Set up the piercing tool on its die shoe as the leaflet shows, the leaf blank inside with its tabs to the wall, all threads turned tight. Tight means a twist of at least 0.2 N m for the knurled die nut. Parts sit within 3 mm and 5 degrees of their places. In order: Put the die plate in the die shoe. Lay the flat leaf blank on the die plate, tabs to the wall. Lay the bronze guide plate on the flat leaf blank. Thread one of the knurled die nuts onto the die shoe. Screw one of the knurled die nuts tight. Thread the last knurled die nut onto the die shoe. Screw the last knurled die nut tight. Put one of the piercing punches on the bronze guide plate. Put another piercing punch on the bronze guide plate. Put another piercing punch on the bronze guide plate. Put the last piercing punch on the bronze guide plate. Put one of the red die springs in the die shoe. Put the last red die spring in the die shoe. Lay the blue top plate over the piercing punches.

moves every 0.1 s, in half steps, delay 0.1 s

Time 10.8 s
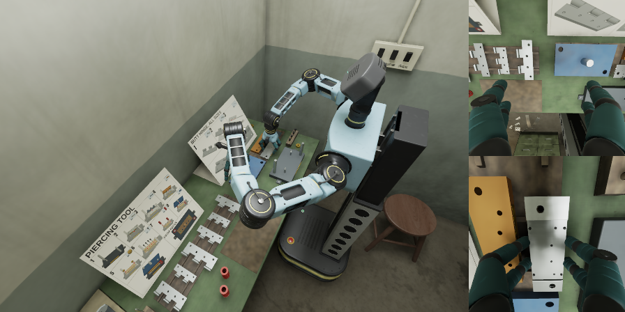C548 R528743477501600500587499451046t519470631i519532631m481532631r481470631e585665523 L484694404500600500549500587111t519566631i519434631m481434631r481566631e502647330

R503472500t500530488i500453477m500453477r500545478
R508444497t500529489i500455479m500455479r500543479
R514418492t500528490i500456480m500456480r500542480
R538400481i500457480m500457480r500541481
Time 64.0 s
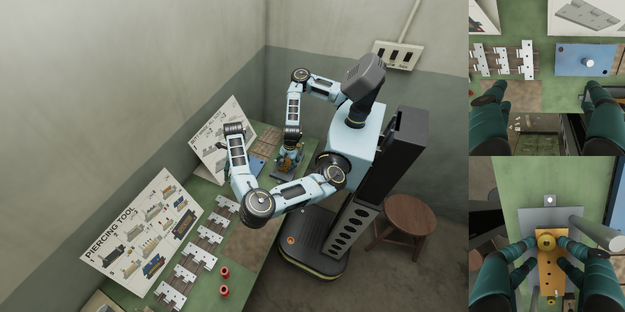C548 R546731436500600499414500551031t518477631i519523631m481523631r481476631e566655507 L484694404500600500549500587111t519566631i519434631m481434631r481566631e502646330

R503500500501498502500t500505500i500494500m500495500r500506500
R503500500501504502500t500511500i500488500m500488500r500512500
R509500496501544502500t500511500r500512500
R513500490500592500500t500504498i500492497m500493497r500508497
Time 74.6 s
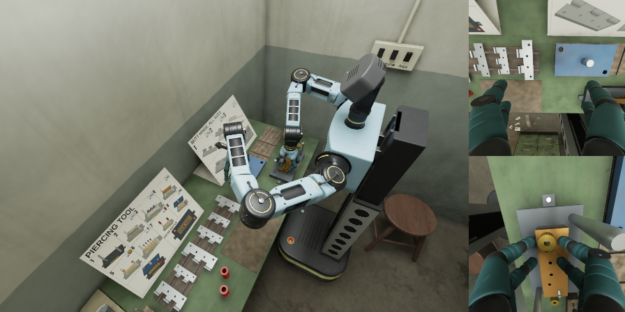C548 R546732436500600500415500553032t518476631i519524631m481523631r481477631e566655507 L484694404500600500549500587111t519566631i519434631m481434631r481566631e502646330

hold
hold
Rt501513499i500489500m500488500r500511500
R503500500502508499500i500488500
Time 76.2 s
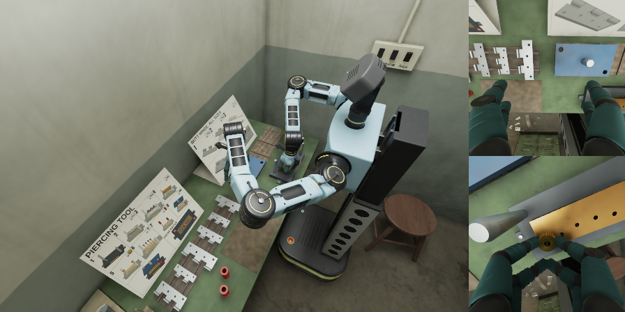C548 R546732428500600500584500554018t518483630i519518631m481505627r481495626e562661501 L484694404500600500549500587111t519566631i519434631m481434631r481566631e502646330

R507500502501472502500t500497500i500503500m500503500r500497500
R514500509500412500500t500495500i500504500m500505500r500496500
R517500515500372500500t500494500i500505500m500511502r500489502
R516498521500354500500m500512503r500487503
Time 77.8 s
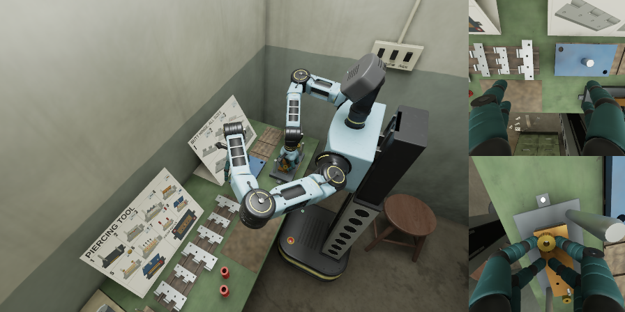C548 R547732435500600500434500575019t518482630i519517631m481506627r481494627e565655506 L484694404500600500549500587111t519566631i519434631m481434631r481566631e502646330

R510498477500652500500t500530484i500457469m500470478r500530478
R505498476501652502500r500529478
R499498476501652502500
R495498476500652503500e487510483
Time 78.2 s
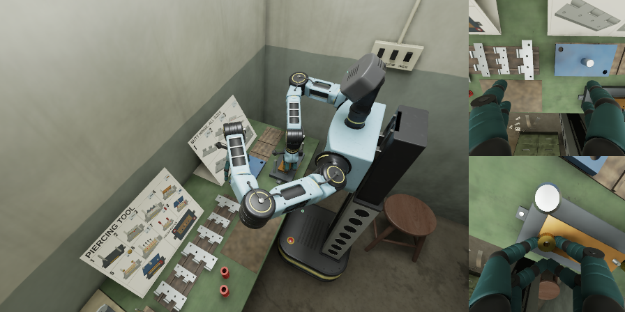C548 R548732432500600501514499599018t518482630i519517631m481505626r481495626e564658504 L484694404500600500549500587111t519566631i519434631m481434631r481566631e502646330

R490498480498654501500
R487498483498646501500t501523489i500465479m500477484r500523484
R489498489498604501500t500508497i500487495m500492495r500509495
R496498495501546502500t500499500i500501500m500501500r500499500
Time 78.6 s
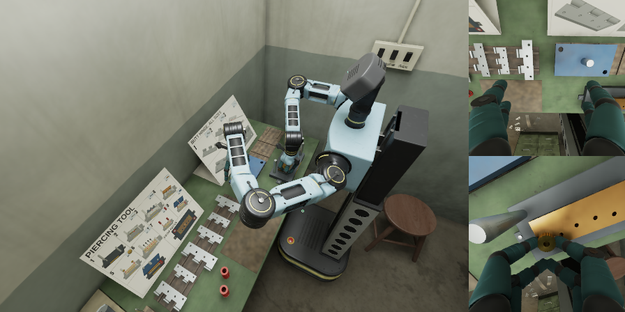C548 R546732428500600500584499554019t518482630i519517631m481505626r481495626e562660501 L484694404500600500549500587111t519566631i519434631m481434631r481566631e502646330

R507498502501472502500t499497500i500503500m500503500r500497500
R514498509500410500500t500495500i500503500m500504500r500496500
R517498515500370500500
R516500521500354500500t500499500
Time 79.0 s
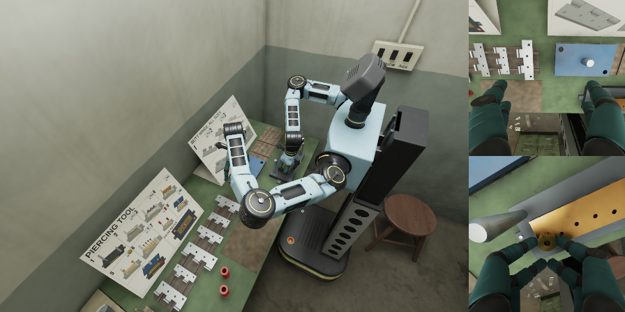C548 R547732429500600501574500567026t518479630i519521631m481509627r481492627e561661501 L484694403500600500549500587111t519566631i519434631m481434631r481566631e502646330

R511500524500350500500t500502500
R507500525499348498500t500501501i500502500m500508503r500491503
R501498524499346498500t500499501m500510504r500489504
R497498522500346500500m500511504r500489504
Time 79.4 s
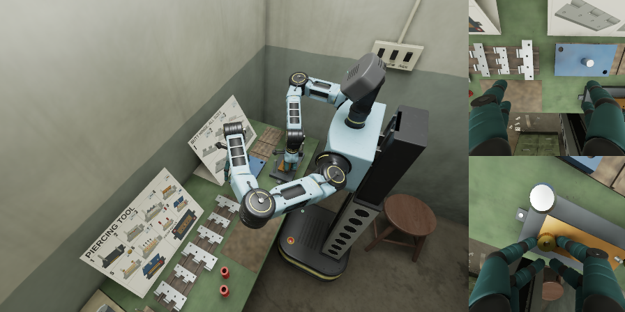C548 R548732433500600500497500600028t518479630i519522631m481513628r481487628e563658504 L484694404500600500549500587111t519566631i519434631m481434631r481566631e502646330

R491498522500348500500m500508502r500492502
R489500519500358500500e506486505
R491500512500398500500e505484506
R495500506500444500500t501499500m500502500e502490503
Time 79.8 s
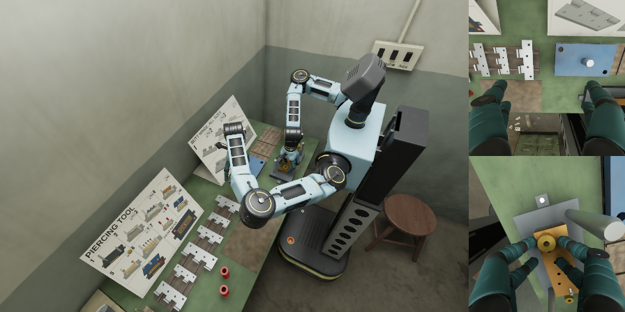C548 R546732436500600500423500564030t518477631i519523631m481522631r481478631e565656506 L484694404500600500549500587111t519566631i519434631m481434631r481566631e502646330

R500498503r500499500
hold
hold
hold
R503500500t500511500i500487499m500489500r500511500
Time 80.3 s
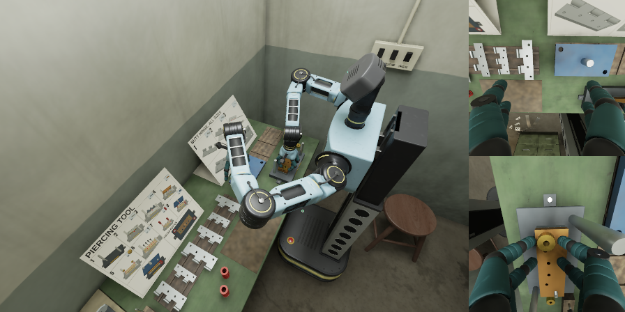C548 R546732436500600500414500551031t519476631i519523631m481524631r481477631e566655506 L484694404500600500549500587111t519566631i519434631m481434631r481566631e502646330

R504500499500506500500
R509500496500546500500t500511500m500489500r500511500
R514500489500594500500t500505498i500491497m500494498r500506498
R516500485500632500500t500517492i500472486m500479489r500520489
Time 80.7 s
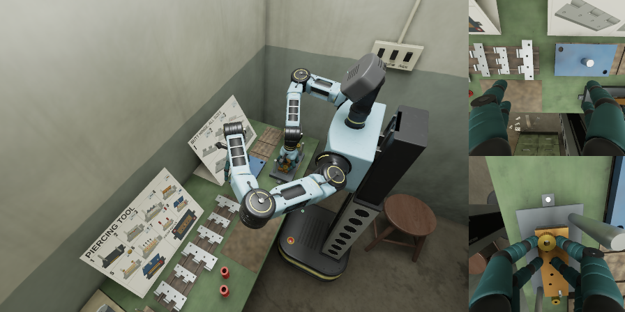C548 R546732436500600500421500562021t519482632i519519632m481513631r481487631e565655506 L484694404500600500549500587111t519566631i519434631m481434631r481566631e502646330

R513502480500648500500t500527484i500458472m500467476r500533476
R509500478500652500500t500530482i500456467m500467474r500532474
R505500476501652502500t500532481i500454466m500470476r500530476
R500498477501652502500t500531482m500470477r500530477
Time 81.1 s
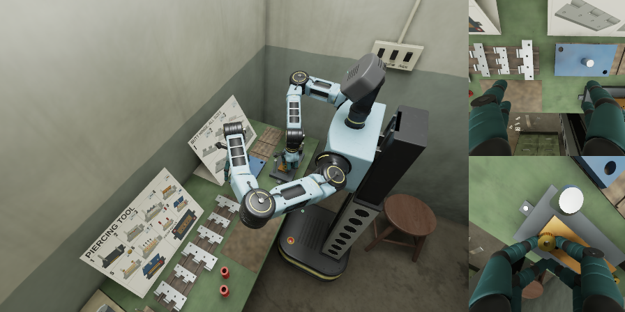C548 R548732433500600500492500600018t519483630i519517631m481505626r481495626e564657505 L484694404500600500549500587111t519566631i519434631m481434631r481566631e502646330

R494498479500652503500t500531483i500455467
R490498480498654501500
R488498484498646501500t500524488i500463478m500476484r500524484
R490498490498604501500t500509497i500486495m500491496r500509496
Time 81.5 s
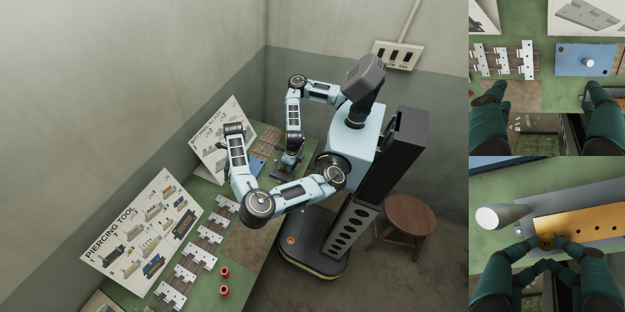C548 R547732429500600500572500570018t519483630i519517631m481505626r481495626e562660502 L484694404500600500549500587111t519566631i519434631m481434631r481566631e502646330

R496498495500548500500t500499500i500501500m500501500r500499500e496498495
R507498502500472500500t500497500i500503500m500503500r500497500
R514498509500410500500t500495500i500505500m500505500r500495500
R518500517500370500500t500494500i500505499m500511502r500489502
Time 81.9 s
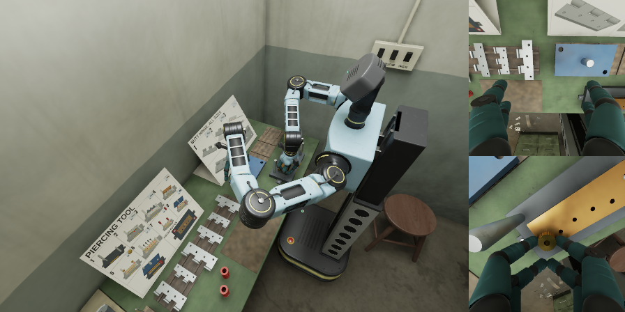C548 R546732428500600500585500553024t519480631i519520632m481508627r481493627e561661501 L484694404500600500549500587111t519566631i519434631m481434631r481566631e502646330

R516500521498354501500m500512503r500487503
R510500523498348501500t500499500i500502499m500511503r500488503
R507498525500348500500m500508502r500492502
R501498524500348500500i500499500
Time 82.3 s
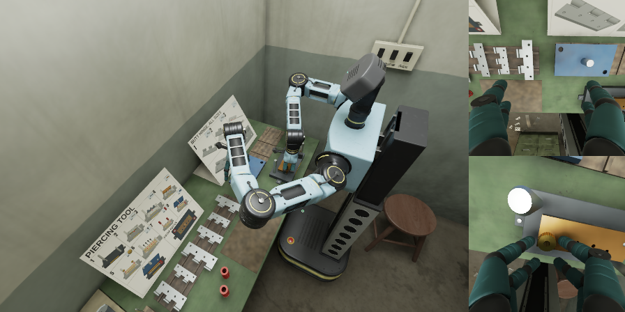C548 R548732431500600500518500598033t519476631i519524631m481519630r481480630e563659504 L484694404500600500549500587111t519566631i519434631m481434631r481566631e502646330

R497498522500348500500m500503501r500497501
R493500520500348500500e510480513
R489500519500356500500t500505501i500495501m500495501r500504501
R493500513500396500500t500511500i500489500m500489500r500511500
